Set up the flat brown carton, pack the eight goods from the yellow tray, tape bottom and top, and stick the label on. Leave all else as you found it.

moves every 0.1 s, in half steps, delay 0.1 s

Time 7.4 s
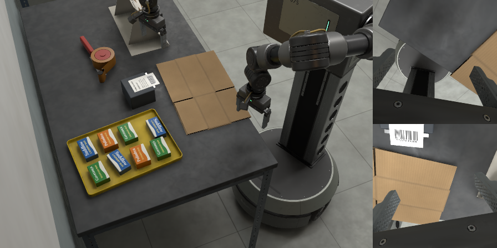C551 R470800609500600500430500572110e494698656 L563816516500600500430500572110e588704478

hold
R500494500 L500496500
R500482500e500484500 L500484500e500484500
R500466500e500466500 L502466499e500466500
R502450499e500452500 L502450499e502450499
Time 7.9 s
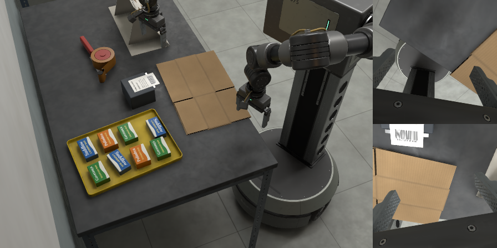C551 R470796609500600500430500572110e495695656 L563813516500600500430500572110e588701478

R502444499e503448501 L502444499e502446499
R502444499e503448501 L500444500e502446499
R500450500e500450500 L500448500e500450500
R500452500e500452500 L500452500e500452500
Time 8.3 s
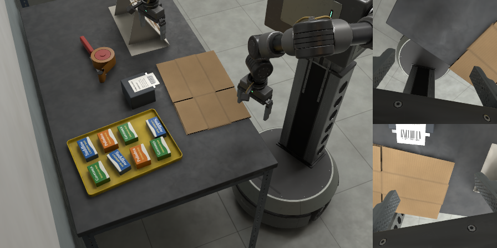C551 R470786609500600500430500572110e495685656 L563802516500600500430500572110e588690478

R500454500e500452500 L500454500e500454500
R500454500e500454500 L500454500e500454500
R500456500e500454500 L501456502e498456501
R502466499e497460499 L500466500e496464500
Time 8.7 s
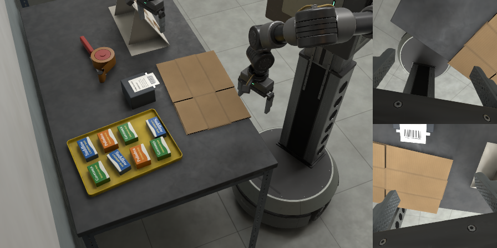C551 R470777609500600500430500572110e495676656 L563793516500600500430500572110e588681478

R503482501 L502484499
hold
L500500500
hold
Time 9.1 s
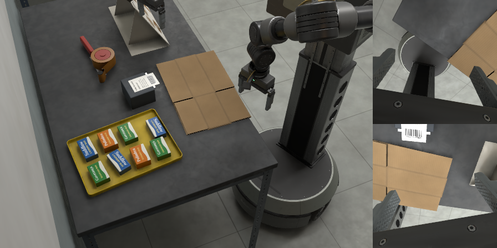C551 R470775609500600500430500572110e495674656 L563791516500600500430500572110e588679478

hold
hold
R495500519500498500495 L501502497500482500495
R492502540499496498490 L502506493500462500490
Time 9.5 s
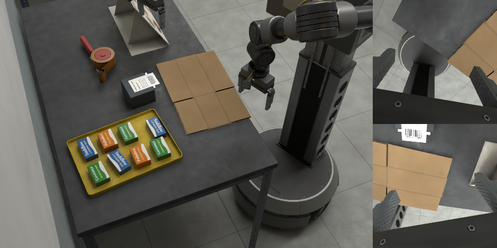C551 R470775610500600500430500571110e495674657 L563791516500600500428500569110e588679478

R502516566498490494500 L504512481502436499500
R521532577495486493494 L506516472503418501491
R553554570495482491500 L509524462503406501500
R576568548495478491495 L511528457502402499495
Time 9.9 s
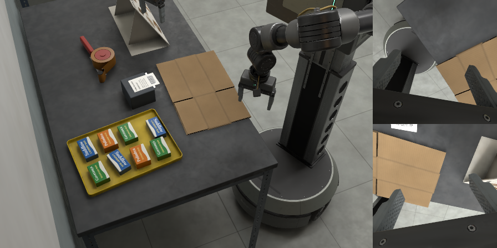C551 R473780623504600497424505565095e500683671 L563794511499600501403499526095e590684471

R593576524495476491500 L513532450504402499500e525536454
R597578507495478493495 L511534444504402499500
R599576496496478495500 L513536444504402499500
R600576491497478497495 L514538443501402497495
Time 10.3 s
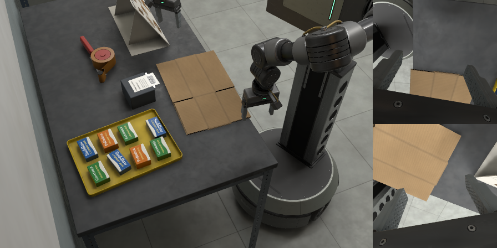C551 R491796626509599495415511552085e502694678 L566801501499600503408501461090e596692461

R599574485497476499500 L513536444501402497500
R600574483499476498500 L514538443503400497495
R598574477500474500500 L514538441504402499500
R594572472503474501495e519668493 L514538441503402497495e546540463
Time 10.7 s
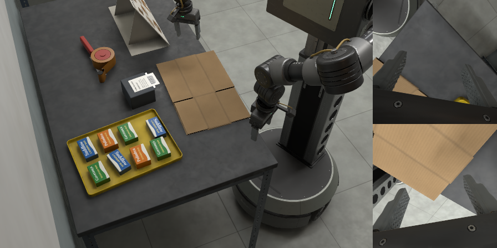C551 R508808623511599495409512540080e503708680 L568807491499600504445503417080e602699454

R595572463503472503500e513662467 L514538441503402497500e541538467
R591568458504470505495e500642440 L514538441503402497495
R578560457506472504500e482606421 L512534448503414497500
R568550459506474504500e468572405 L510530453503426497500
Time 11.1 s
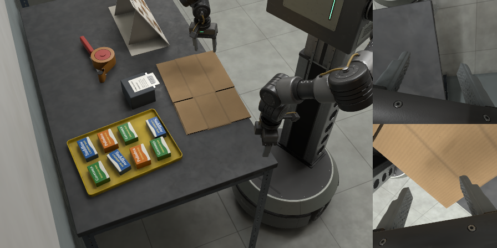C551 R528823615509600499402509520070e504744671 L571815479498600506514506401070e612709446

R557544459506476504495e458550392 L508524460503434497500
R552540458506476504500e454538374 L507522463503436497500
R545536457508476503500e454530355 L509522467503440497500
R543532456508476505495e461526339 L508522465503440497495
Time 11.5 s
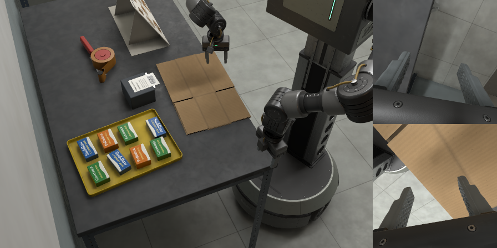C551 R538831606506600504400506504065e496752648 L572820472498600507554507416070e617714443

R542530437511472506500e467522298 L510526460502430495500
R537526413514466508495e481508257 L510530453504416494490
R517512395516464507500e499478254 L513534450504408494500
R497498387516466507495e510448282 L512534448504402494495
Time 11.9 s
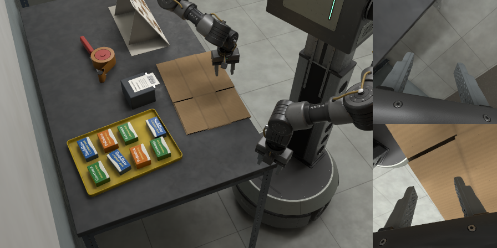C551 R544836591499599512401502484055e492753606 L574826463497600508589506456060e623721440

R477482391513472506500e508420327 L512530454503402492500
R464474400510478505500e506402365 L507524463505404492495
R461472421507486502500e506404403 L505516474504418494500
R467476442504492500500e505422436 L502510484502436495500
